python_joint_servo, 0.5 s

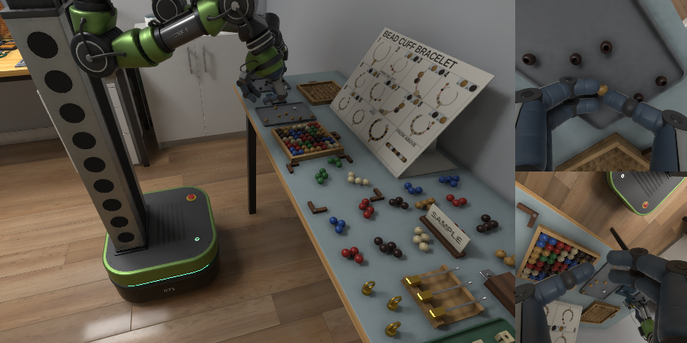R joints 21 -15 129 -4 -83 -152, 384 -306 962, 0 26 -96, -71 68 19, 13, tips 0 -16 129, 12 14 130, -12 14 130. L joints -16 13 72 -35 -66 -114, 576 134 813, -1 -2 -100, 76 65 -2, 3, tips 0 11 129, 12 -10 131, -12 -8 131. Torso joints 716. Base. Camera 190 -990 1308, 20 75 -63, 97 -26 0
right.servo_j([0.362, -0.257, 2.249, -0.063, -1.455, -2.659])
right.gripper.move(0.013)
right.move_thumb(0.000, -0.016, 0.129)
right.move_index(0.012, 0.014, 0.130)
right.move_middle(-0.012, 0.014, 0.130)
left.servo_j([-0.282, 0.233, 1.261, -0.609, -1.153, -1.990])
left.gripper.move(0.003)
left.move_thumb(0.000, 0.011, 0.129)
left.move_index(0.012, -0.010, 0.131)
left.move_middle(-0.012, -0.008, 0.131)
torso.move(0.716)
base.move(0.000, 0.000, 0.000)

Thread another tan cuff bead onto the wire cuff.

left.servo_j([-0.285, 0.237, 1.242, -0.614, -1.142, -1.976])
left.gripper.move(0.002)
left.move_thumb(0.000, 0.010, 0.129)
left.move_index(0.012, -0.008, 0.130)
left.move_middle(-0.012, -0.009, 0.131)
